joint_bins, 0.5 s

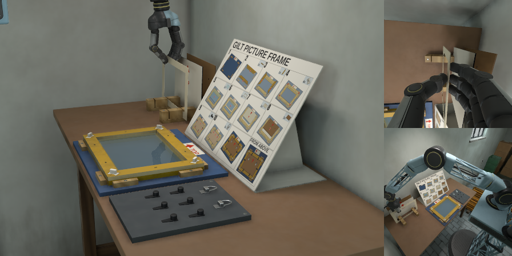R joints -27 66 10 69 -20 42 50, 796 440 189, 11 -1 -99, 99 -9 12, 0, tips 0 -12 176, 30 10 178, 0 10 178, -30 10 179. Torso joints 821. Base. Camera 26 -1308 538, 42 85 -31, 90 -45 0

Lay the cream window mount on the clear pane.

137 105 135 155 127 130 127 0 128 141 121 128 121 125 128 120 124 128 120 124 127 128 128 128
